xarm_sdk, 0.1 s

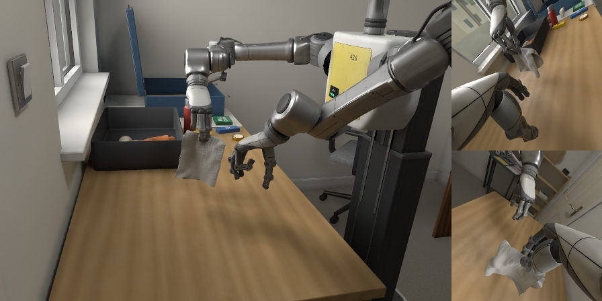R 594 34 189, 1 0 -100, 9 100 0, 0, tips 18 47 131, 25 61 135, 7 61 134, -11 46 60. L 501 244 143, 0 0 -100, -63 77 0, 69, tips 12 -8 134, 25 -93 135, 7 -94 136, -11 -43 71. Base. Camera 791 1065 551, -24 -90 -36, -97 23 5
right.set_servo_cartesian([594.0, 33.6, 189.1, 180.0, 0.4, 174.9])
right.set_gripper_position(0)
right.move_thumb(18.3, 47.3, 131.3)
right.move_index(25.2, 60.7, 134.7)
right.move_middle(7.0, 60.7, 134.4)
right.move_ring(-10.9, 46.2, 60.3)
left.set_servo_cartesian([500.6, 243.7, 142.5, -180.0, 0.0, -140.6])
left.set_gripper_position(563)
left.move_thumb(11.7, -8.5, 133.9)
left.move_index(25.5, -93.1, 135.2)
left.move_middle(6.9, -93.7, 135.5)
left.move_ring(-11.0, -43.0, 71.2)
base.move(0.0, 0.0, 0.0)

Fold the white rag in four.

right.set_servo_cartesian([592.0, 6.7, 202.2, 180.0, 0.3, 167.9])
right.move_thumb(20.2, 66.2, 122.4)
right.move_index(23.1, 49.5, 130.4)
right.move_middle(5.8, 49.4, 128.7)
right.move_ring(-10.8, 45.8, 60.4)
left.set_servo_cartesian([500.6, 243.9, 142.4, -180.0, 0.0, -140.6])
left.set_gripper_position(565)
left.move_thumb(12.0, -8.6, 133.9)
left.move_index(25.5, -93.3, 135.2)
left.move_middle(7.0, -93.3, 135.6)
left.move_ring(-11.0, -43.1, 70.8)
